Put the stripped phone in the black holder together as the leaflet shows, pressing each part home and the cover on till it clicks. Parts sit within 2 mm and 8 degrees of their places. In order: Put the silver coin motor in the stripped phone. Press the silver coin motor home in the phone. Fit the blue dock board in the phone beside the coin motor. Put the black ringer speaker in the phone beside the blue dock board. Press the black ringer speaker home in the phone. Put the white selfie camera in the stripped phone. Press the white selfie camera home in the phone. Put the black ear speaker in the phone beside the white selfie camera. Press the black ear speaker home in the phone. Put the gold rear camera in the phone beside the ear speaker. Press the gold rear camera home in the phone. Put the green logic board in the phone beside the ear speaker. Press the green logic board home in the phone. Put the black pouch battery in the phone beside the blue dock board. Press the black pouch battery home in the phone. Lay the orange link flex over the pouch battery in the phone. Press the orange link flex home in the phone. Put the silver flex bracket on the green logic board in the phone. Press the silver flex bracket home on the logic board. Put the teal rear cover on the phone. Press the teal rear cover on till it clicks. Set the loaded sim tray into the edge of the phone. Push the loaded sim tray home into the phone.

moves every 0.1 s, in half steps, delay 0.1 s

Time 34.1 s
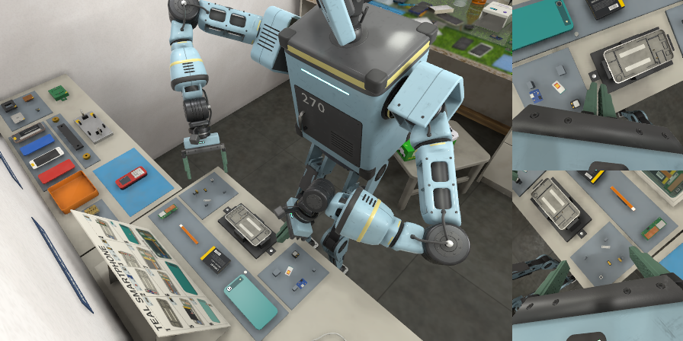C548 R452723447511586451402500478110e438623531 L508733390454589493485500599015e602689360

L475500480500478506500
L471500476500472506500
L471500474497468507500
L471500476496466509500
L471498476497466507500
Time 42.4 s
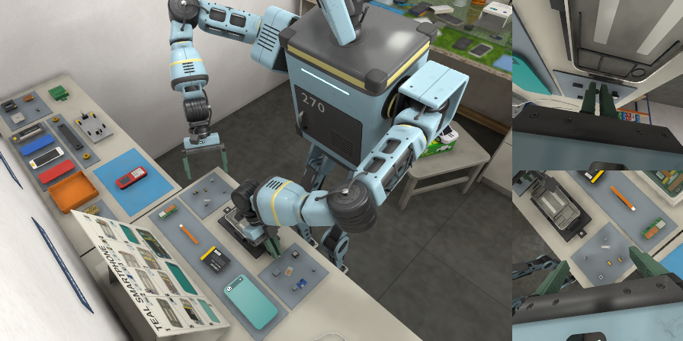C548 R452723447511586451402500478110e438623531 L507742382539582458573500568009e548666372

hold
hold
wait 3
L498506499
L498512499
L499514502
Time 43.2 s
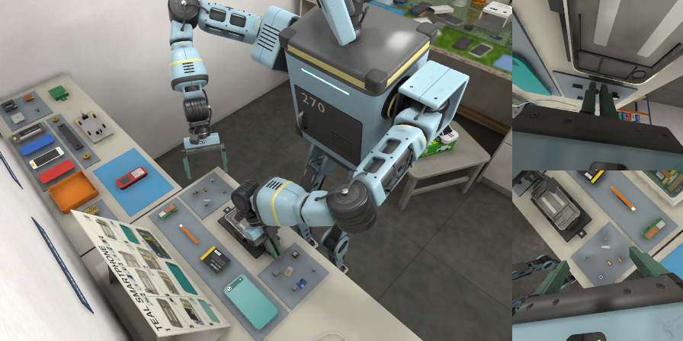C548 R452722447511586451402500478110e438623531 L507743382539582458573500568009e547667372

L499510502
hold
hold
L503502499500500500508
hold
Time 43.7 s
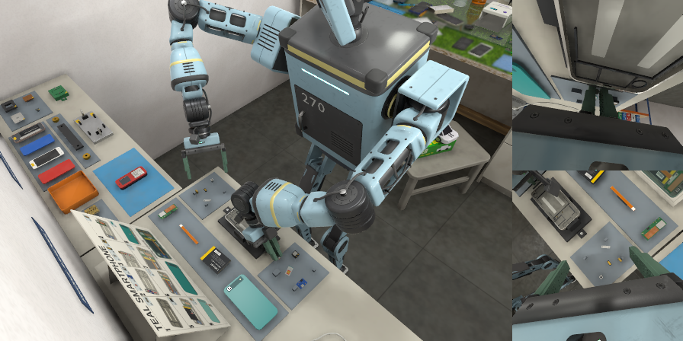C548 R452722447511586451402500478110e438623531 L507745382539582458573500568009e547668373

hold
hold
hold
hold
hold
L500500500505500504500
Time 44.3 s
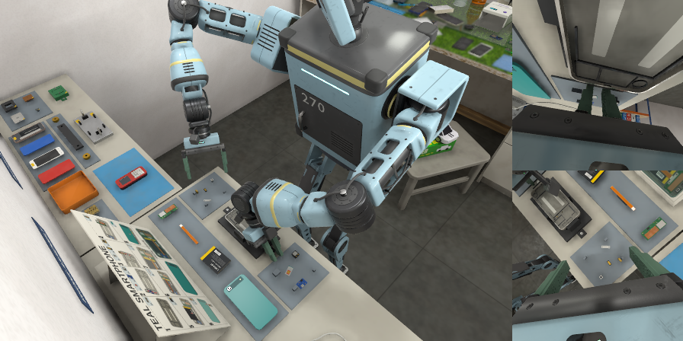C548 R452723447511586451402500478110e438623530 L507745382539582458573500568016e547668373

L500498500508500507500
L500498500515500512500
L500498500520500516500
L499502502523500519500
L497502501526500523500
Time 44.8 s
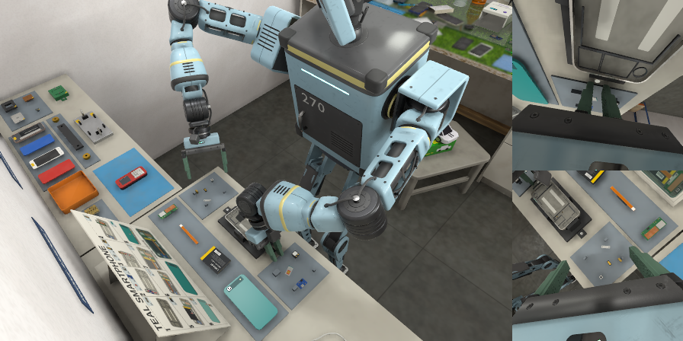C548 R452722446511586451402500478110e438623531 L507745382528591470573499568017e555667366

L499502502528500523500
L500500500527500525500
L500498500525500524500
L499498502526500523500
L499498502528502523500
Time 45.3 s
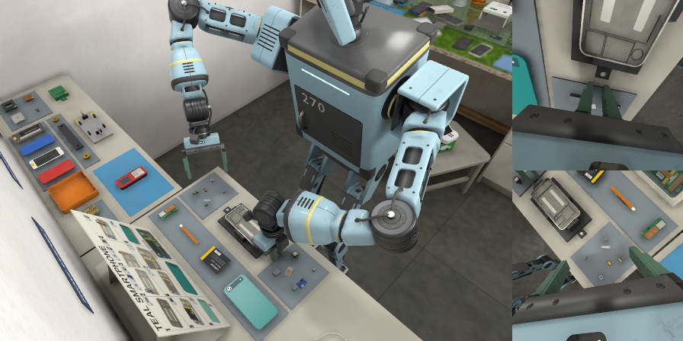C548 R452722446511586451402500478110e438623531 L507744382506600494573500568017e571668358

R500500500 L500498500528500523500
L500498500526500523500e558504483
L499500502526500523500
L500498500527500525500
L500498500528500523500
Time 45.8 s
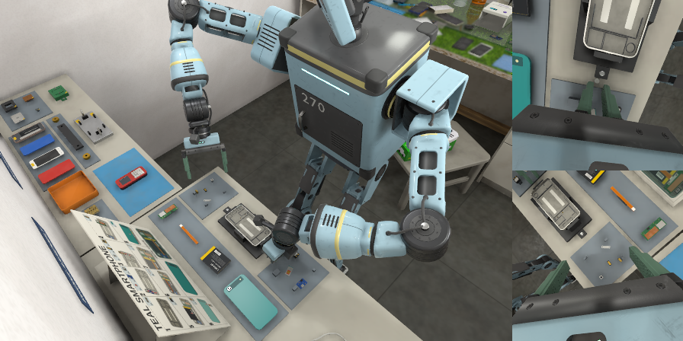C548 R452722447511586451402500478110e438623531 L507744383483597519574499568017e587670354

L500498500526500523500
L500498500526500523500
L502500501528500523500
L501500498525500524500
L501498498525500524500
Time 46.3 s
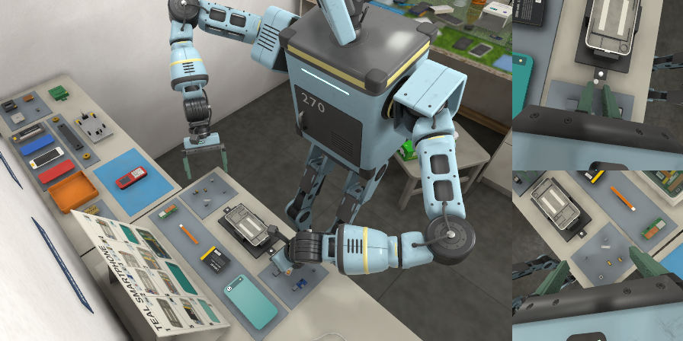C548 R452722447511586451402500478110e438623531 L507743382463583541574500568017e600676354

L500498500526500523500
L502500501525500520500
L500500500521500519500
L501500498516500515500
L501500498511500511500
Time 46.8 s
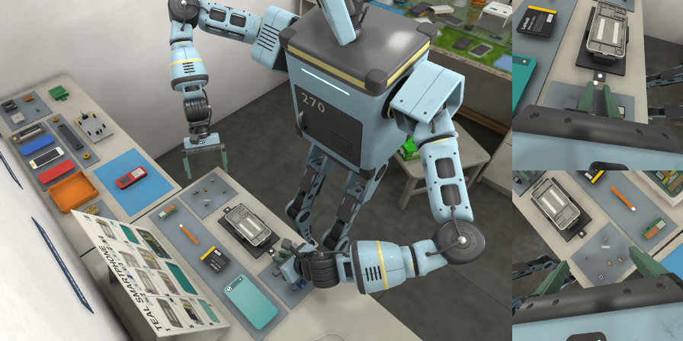C548 R452722446511586451402500478110e438623531 L507743382449565556574499568017e607683357

hold
hold
hold
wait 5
L492496505507500505500
L483496511513500511500
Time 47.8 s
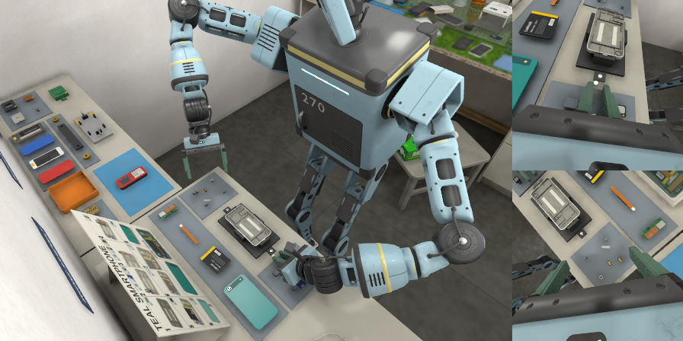C548 R452722446511586451402500478110e438623531 L507743382447562558574500567017e607684357

L482502514515500512500
L484506513513498511500
L493508508
L499510504
hold
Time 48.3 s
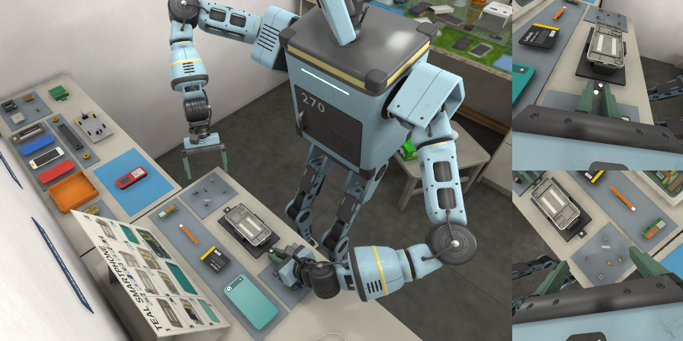C548 R452722446511586451402500478110e438623530 L503743385442551563573499568017e606690360

hold
L500504500500500500500
hold
hold
L501502498
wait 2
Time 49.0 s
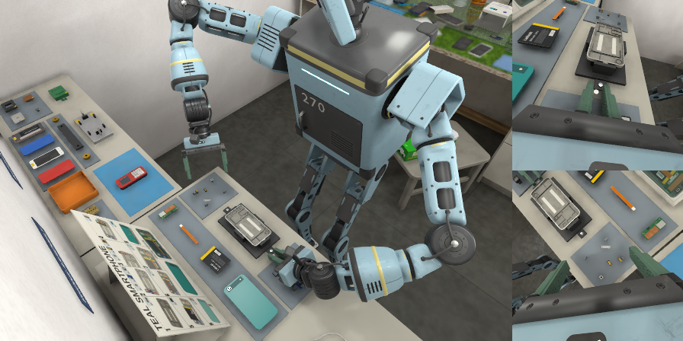C548 R452723447511586451402500478110e438623530 L503744385442550564573499568017e606690360

L501498498
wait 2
L500502500
hold
L500502500
hold
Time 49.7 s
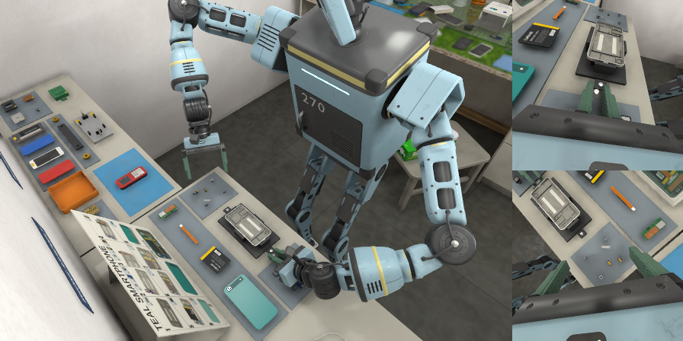C548 R452722447511586451402500478110e438623531 L503744385442551563573499568017e606690360

hold
L500502500500500500491
hold
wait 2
L498498499
L501492498
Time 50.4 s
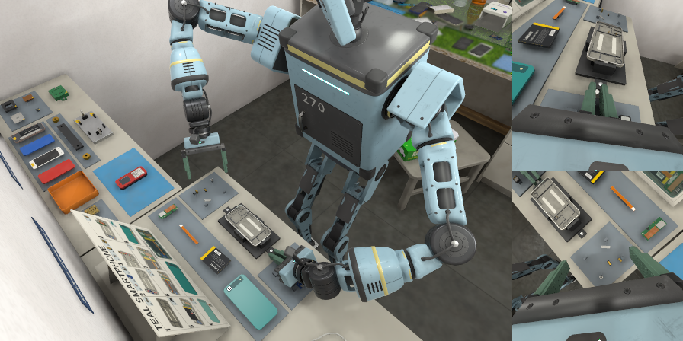C548 R452723447511586451402500478110e438623530 L503744385442551564573499568009e606690360

L501486498495500496500
L500490500489500489500
L499494502482500485500e484460479
L497496501477500481500
L498496499474502477500
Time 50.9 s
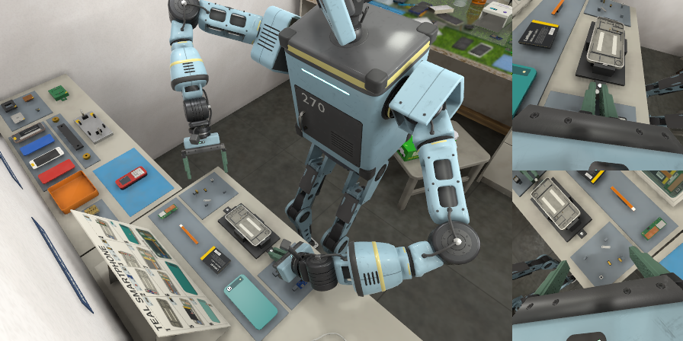C548 R452722446511586451402500478110e438623531 L503741385448564556573500568009e604682356

L501496498475502476500
L503498499475500476500
L503500499474500477500
L503500499474500477500
L503500499474500477500
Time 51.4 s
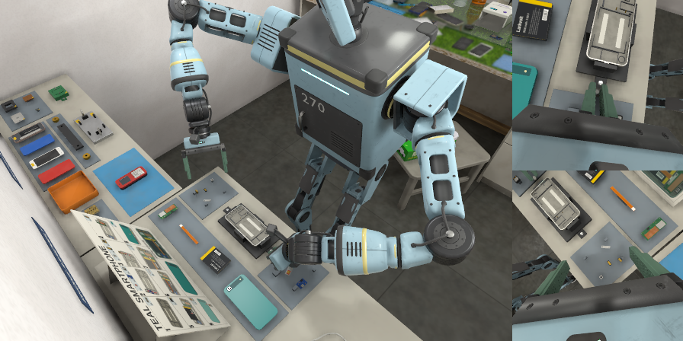C548 R452722446511586451402500478110e438623531 L504741384465586538574499568009e595672353

L503500499474500477500
L503502497475500476500
L503502497475500476500
L503502497474500477500
L503502497474500477500
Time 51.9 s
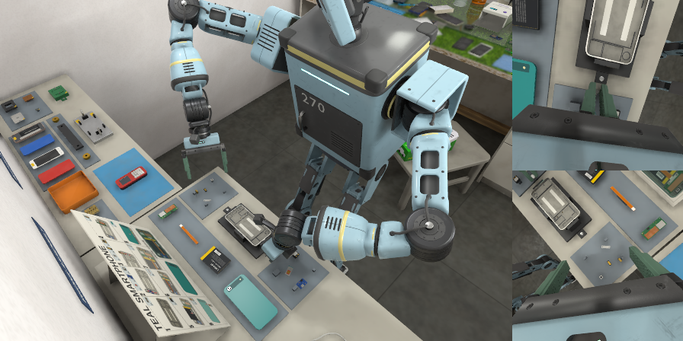C548 R452722446511586451402500478110e438623531 L505742384486598516574499568009e583667354

L503502497474500477500
L503502497474500477500
L503502497474500477500
L505502498474500477500e443484521
L506502496474500477500
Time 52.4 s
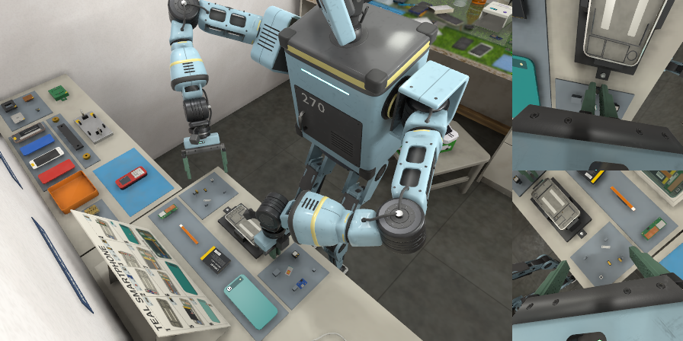C548 R452722446511586451402500478110e438623530 L506742383508599492573500568009e568663358

L504502495474500477500
L503504497474500477500
L503504497478500479500
L503506499484500485500
L502504501492500493500
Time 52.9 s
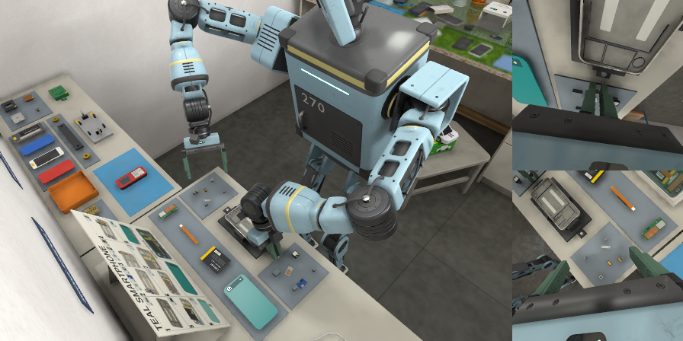C548 R452722447511586451402500478110e438623531 L507743382526592472573500568009e555663365

L502504501497500497500
hold
hold
hold
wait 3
L501504498
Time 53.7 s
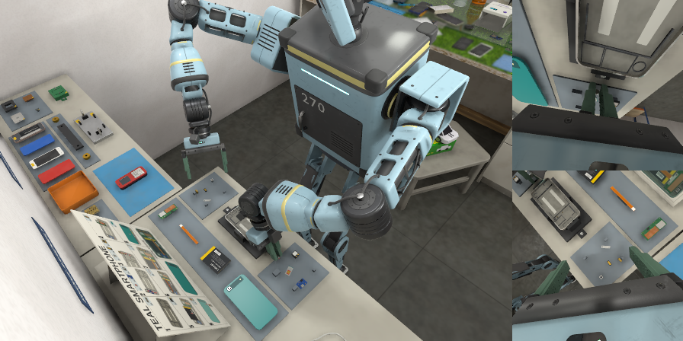C548 R452722446511586451402500478110e438623531 L507744382528591471573500568009e554663366

L501508498
L501508498
L500504500
hold
hold
L500502500500500500506
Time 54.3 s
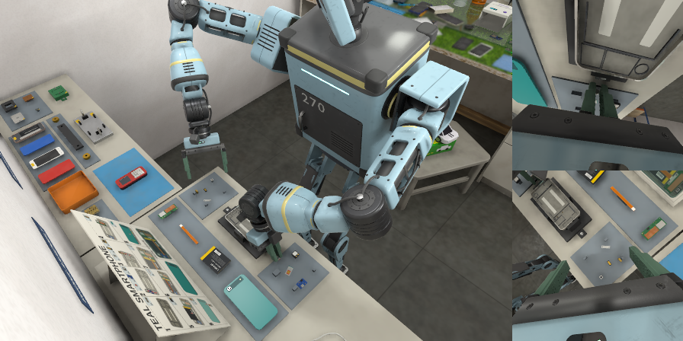C548 R452722446511586451402500478110e438623531 L507745382528591471573500568009e554664366

hold
hold
hold
hold
hold
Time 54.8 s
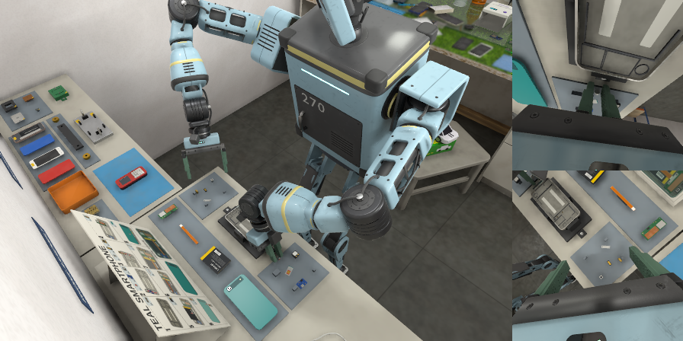C548 R452722447511586451402500478110e438623531 L507745382528591471573500568015e554664366

L502500501505500504503
L502498501508500507500
L501498498512500513500
L500500500519500518500
L500502500523500519500
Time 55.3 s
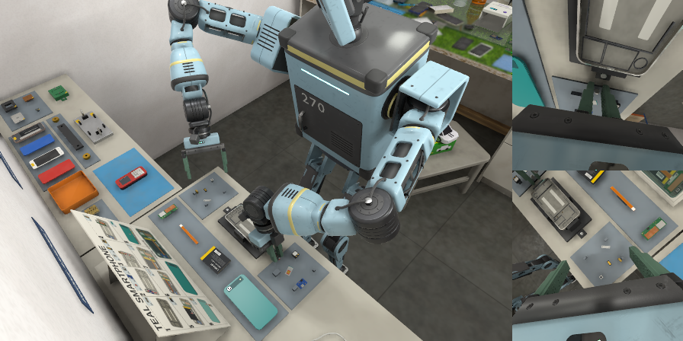C548 R452722447511586451402500478110e438623531 L507745382519596480573500568018e560664362

L500500500525500520500
L499500502526500523500
L499498502526500523500
L500498500526500523500
L500498500524500522500
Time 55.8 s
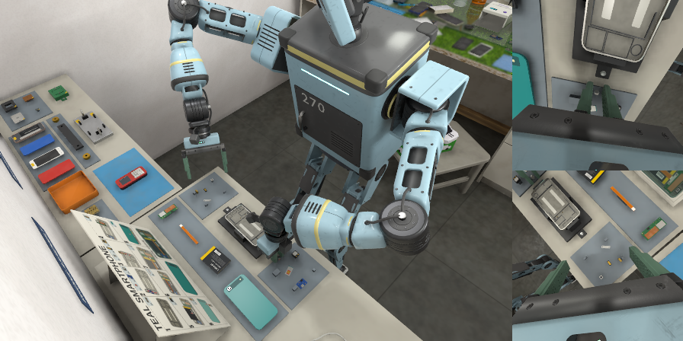C548 R452722446511586451402500478110e438623531 L507745382498600503573499568018e576666355

L500498500524500522500
L498496499526500523500
L500498500526500523500
L500498500526500523500
L500498500526500523500
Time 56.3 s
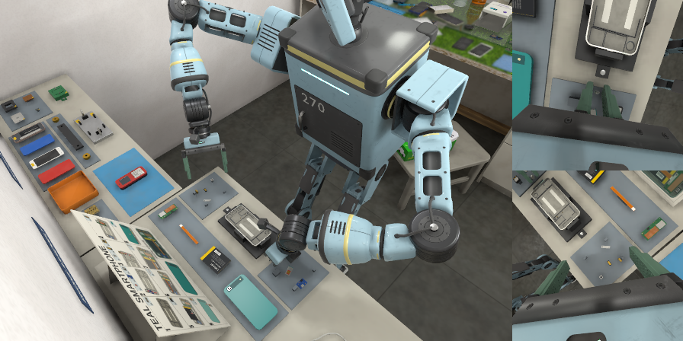C548 R452722446511586451402500478110e438623531 L507744382477594526573499568018e591670353

L500498500524500522500
L500500500524500522500
L500500500526500523500
L502498501526500523500
L503498499524500522500
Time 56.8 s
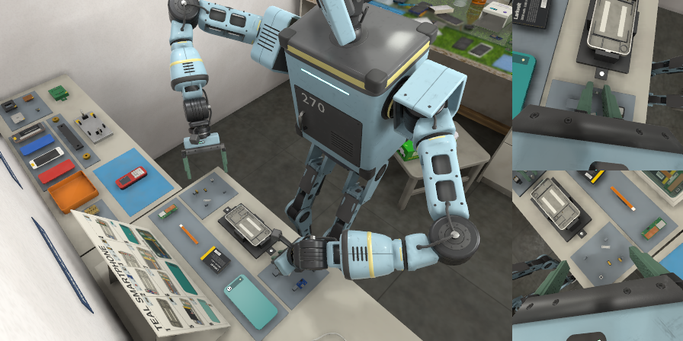C548 R452722446511586451402500478110e438623531 L507743382458578546573499568018e602676354

L501500498522500521500
L500500500521500519500
L500498500514500514500e514514508
L500498500509498510500
L500500500
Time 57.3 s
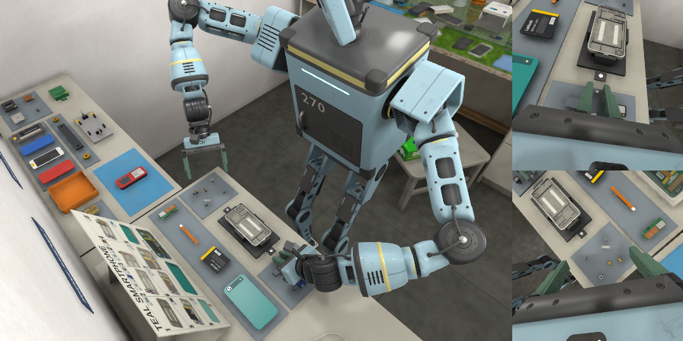C548 R452722446511586451402500478110e438623531 L507742382447563557573500568018e607681356

L502504501502500501500
hold
L500500500
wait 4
L500500500500500500490
hold
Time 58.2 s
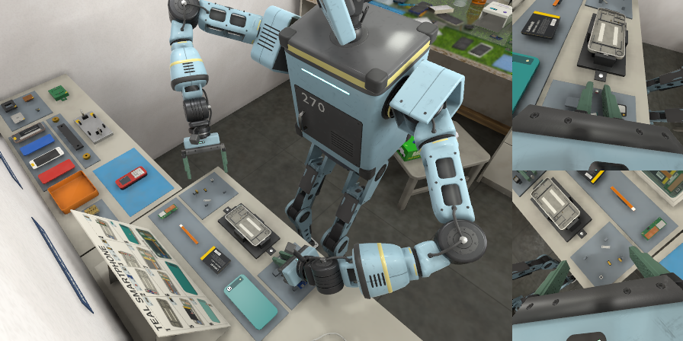C548 R452722446511586451402500478110e438623530 L507743382447562557573500568018e608682356

hold
hold
L500498500498500499500
L500496500497500497500
L500494500491500490500
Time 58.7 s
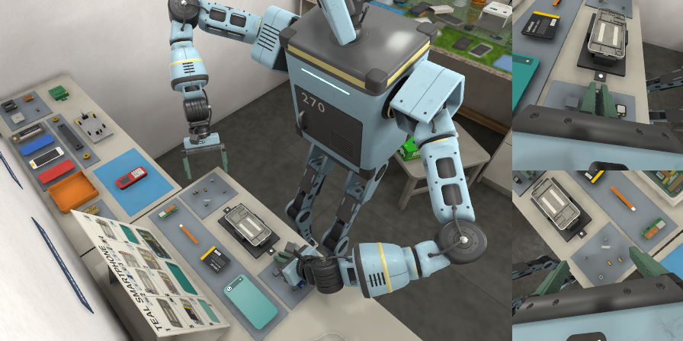C548 R452722446511586451402500478110e438623530 L507742382447563557573500568009e607681356

L501496498481500482500
L501500498476502478500
L503502499474502477500
L503502499474500477500
L501500496474500477500
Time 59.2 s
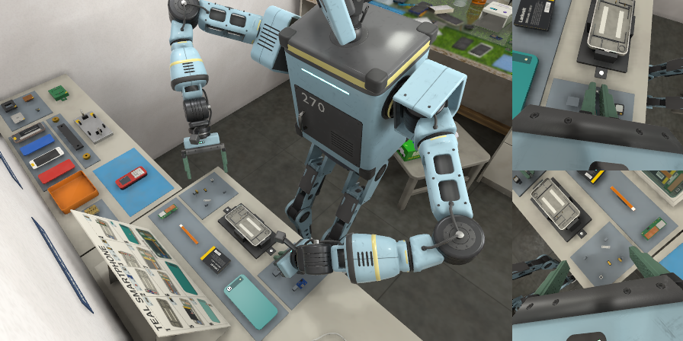C548 R452722446511586451402500478110e438623530 L507742381462583542574500568009e601673353

L503502497475500476500
L503502499475500476500
L501502496474500477500e452474497
L501502496476500478500
L503502497476500478500
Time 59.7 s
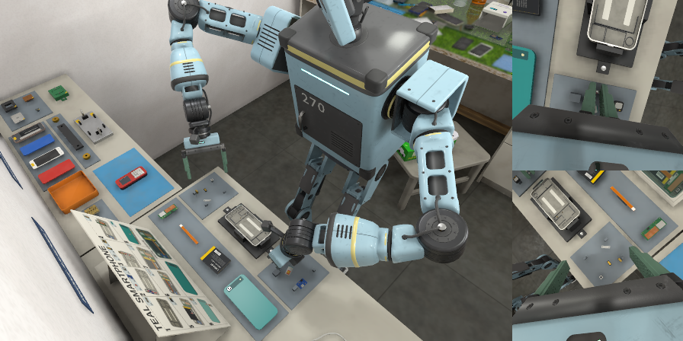C548 R452723447511586451402500478110e438623531 L508743380482596520573499568009e589666352

L503502497474500477500
L504504500475500476500
L503504499474500477500
L501506496479500481500
L501506496489500489500
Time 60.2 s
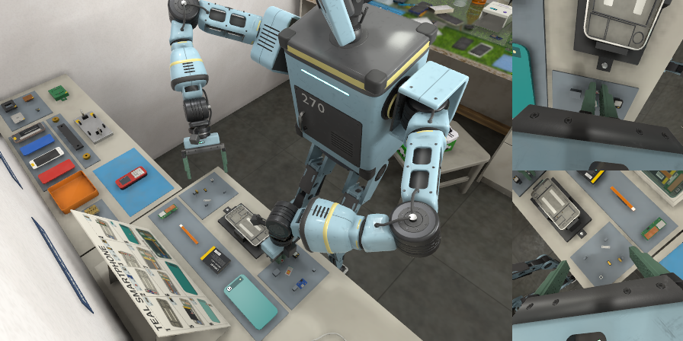C548 R452722447511586451402500478110e438623531 L509744380502600498573500568009e575663355

hold
L502502501
L500502500500500500500
hold
hold
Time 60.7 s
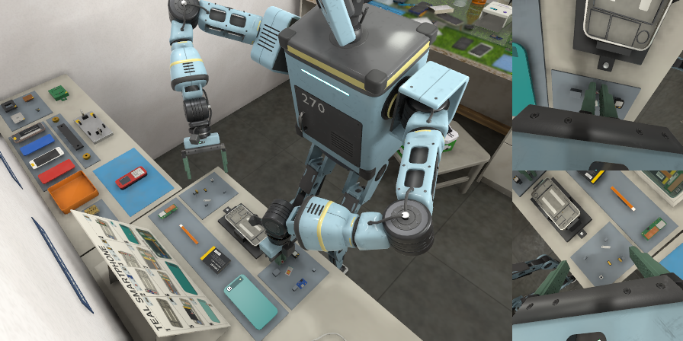C548 R452722446511586451402500478110e438623531 L509745379504600496573499568009e574664355

L500500500500500500511
hold
hold
hold
L499498502
L500494500500498500500
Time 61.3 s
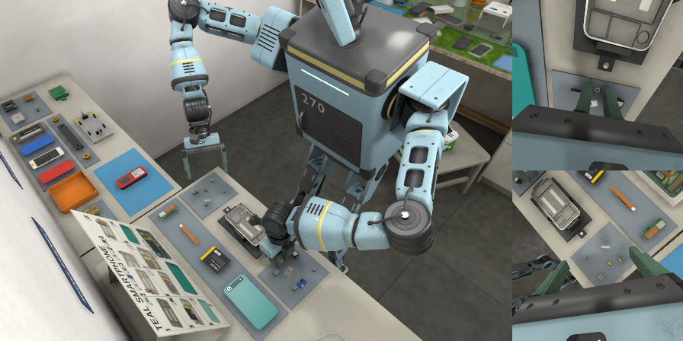C548 R452722446511586451402500478110e438623531 L509745379504600496573499568020e574664355

L500492500503490503500
L498494499509478510500
L498496499512472513500
L499496497512468513500
L499494497511468515500
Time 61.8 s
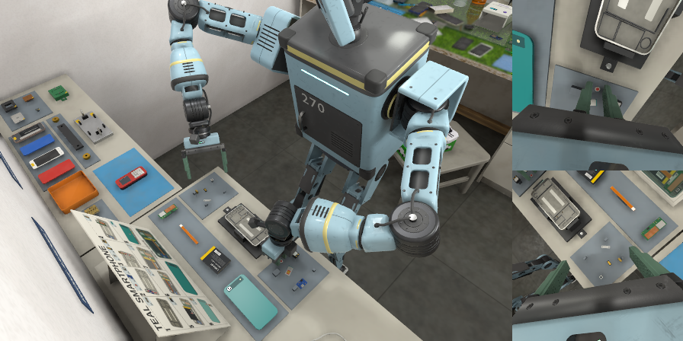C548 R452722446511586451402500478110e438623531 L509743379497600503561500579020e580665354

L498496499509468516500
L498496499509468516500e534500494
L499496497509468516500
L499496497506468517500
L500498500506468517500
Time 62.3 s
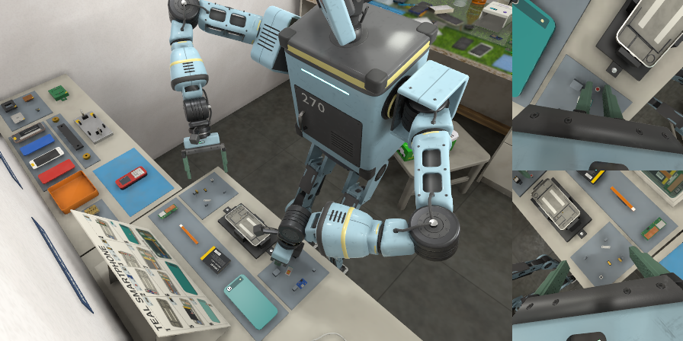C548 R452722446511586451402500478110e438623531 L508742379480598507534500594020e590666352

L498496499506468519500
L498496499504468519500
L500496500502468518500
L498496499501468520500
L498496499500470517500
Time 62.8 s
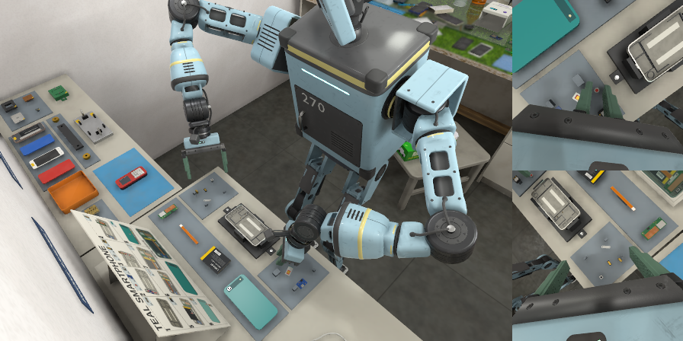C548 R452722446511586451402500478110e438623531 L508741378462593501503500600020e599670352

L500498500501474515500
L500498500500482511500
hold
hold
hold
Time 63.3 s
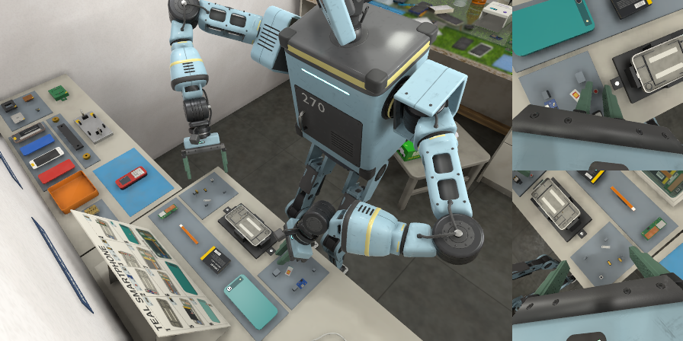C548 R452722446511586451402500478110e438623531 L508740378454589494487500599020e601672353

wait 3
L500510500e496498500
L500522500e493504502
L500522500
L500516500
hold
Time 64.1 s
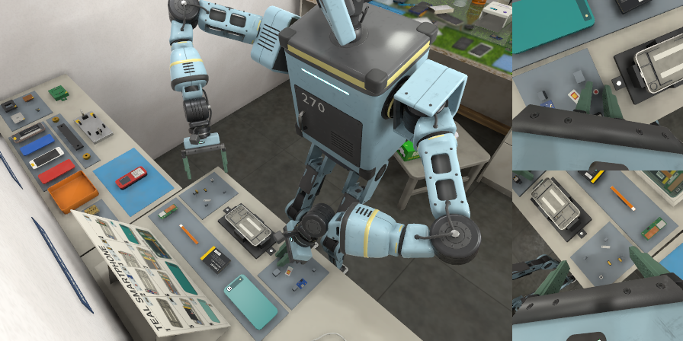C548 R452723446511586451402500478110e438623531 L508744378454589494487500599020e601673353

L500502500
hold
hold
L500502500500500500488
hold
hold
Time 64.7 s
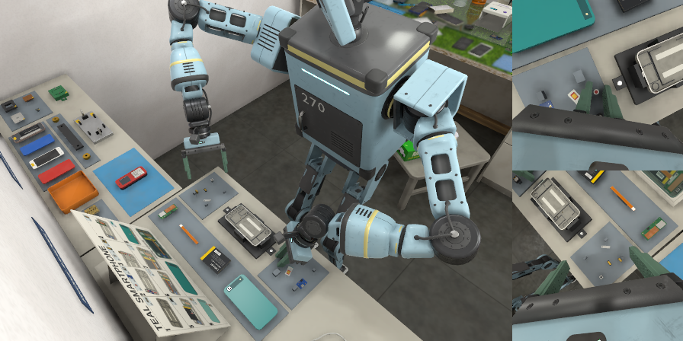C548 R452722447511586451402500478110e438623531 L508744379454589494487500599010e601673353

hold
L501496498
L501482498498498499497
L495460507
L489440524500500500500
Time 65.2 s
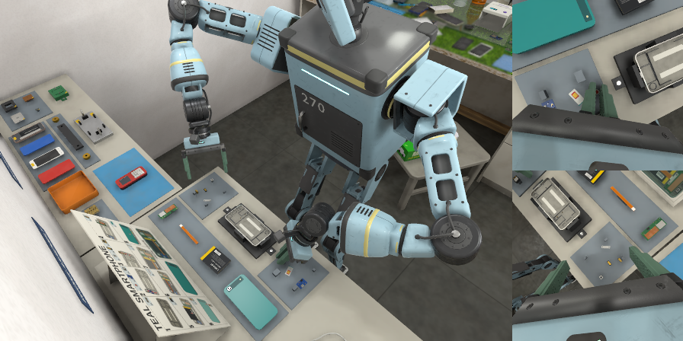C548 R452722446511586451402500478110e438623531 L508740379454589493486501599009e600672353

L477446549
L465474575e433504507
L461496586e422516513
L466500577e429520518
L478504554e451518516
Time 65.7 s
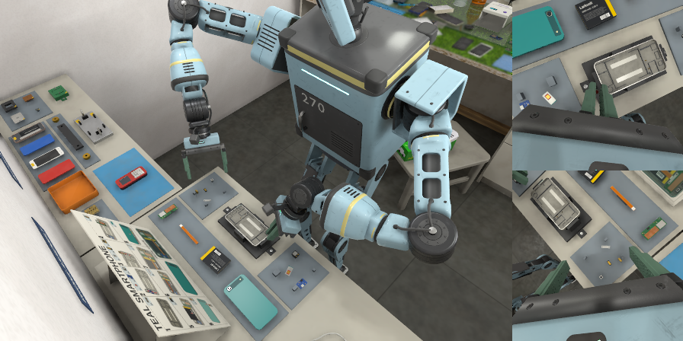C548 R452723447511586451402500478110e438623531 L499733397454589493486501599009e585673355

L490514526e477514510
L497516507
hold
hold
hold
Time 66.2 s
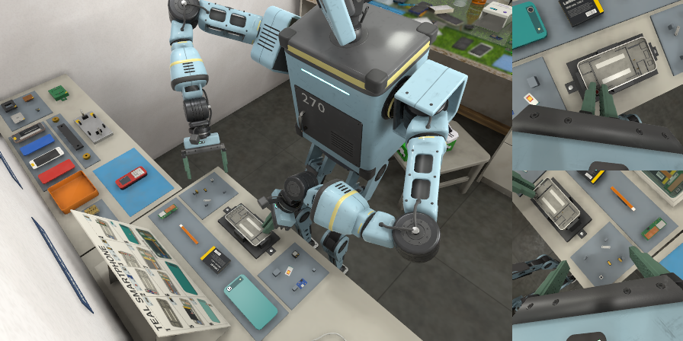C548 R452722446511586451402500478110e438623531 L498735400454589493486500599009e582675356

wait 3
L501504498
L500508496
L500510496
L501508498502498501500
hold
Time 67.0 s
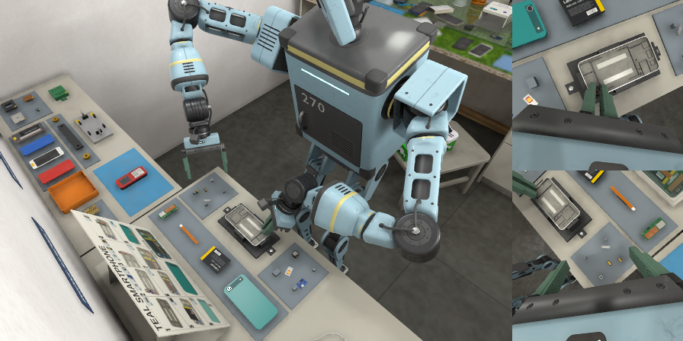C548 R452722446511586451402500478110e438623531 L498737400454589494486500599009e582676356

L500502500500500500500
hold
hold
L500500500500500500504
hold
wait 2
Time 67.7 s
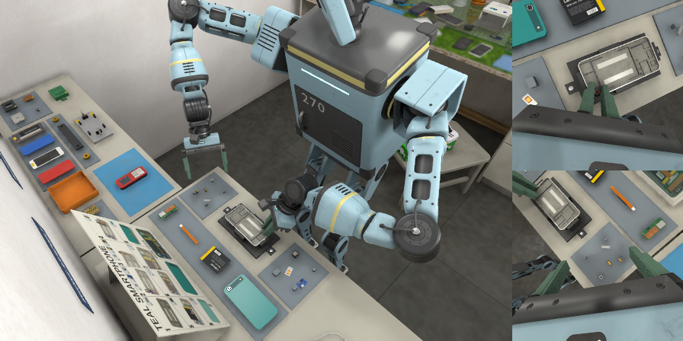C548 R452722446511586451402500478110e438623531 L498737400454588494486500599013e582676356

L500498500
L500494500
L500492500
hold
hold
hold
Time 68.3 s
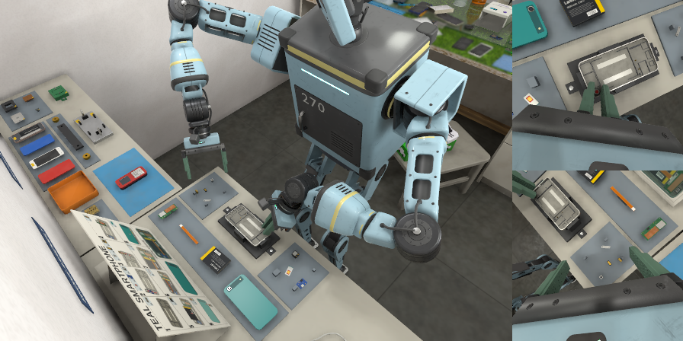C548 R452722446511586451402500478110e438623531 L498736400454589494486500599013e583676356

L500500500500500500487
hold
hold
hold
L499504502
L497510503
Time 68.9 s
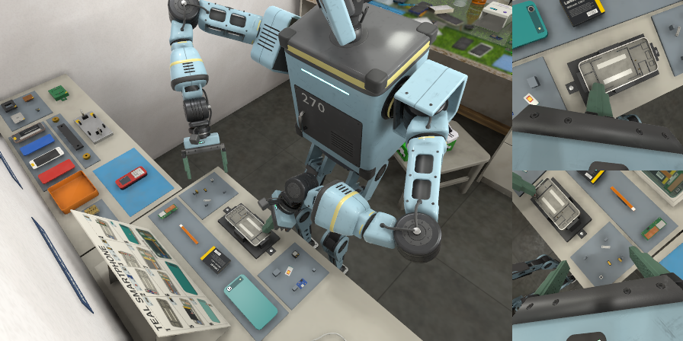C548 R452722446511586451402500478110e438623531 L498736400454588494486500599000e582676356

L497514503
L499516502
L502514501
L502508501
L502500501
